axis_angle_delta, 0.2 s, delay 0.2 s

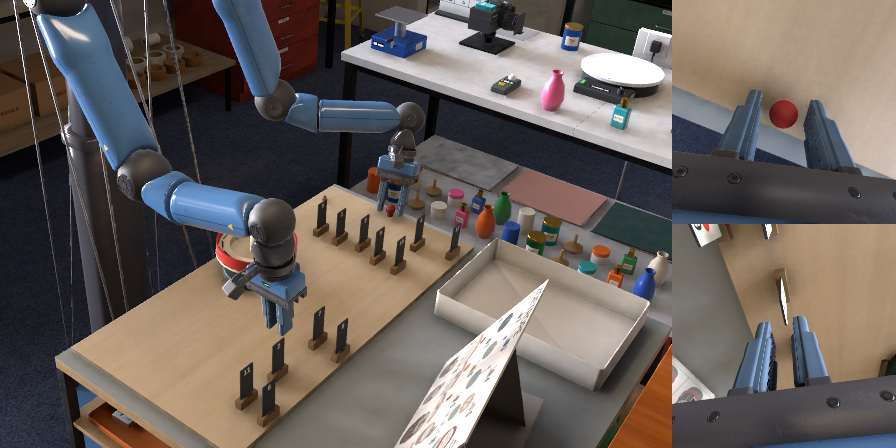R 611 -220 141, 0 10 -99, -100 1 0, 19. L 455 390 32, 9 -33 -94, -97 -26 0, 41. Base. Camera 1314 -1081 1066, -48 69 -54, 80 60 6

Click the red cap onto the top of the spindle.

right position: 0.0 0.0 0.0
left position: 0.0 0.0 0.1; rotation: 0.80 -0.54 0.25 0.1; gripper: 0.1
base: 0.0 0.0 0.0
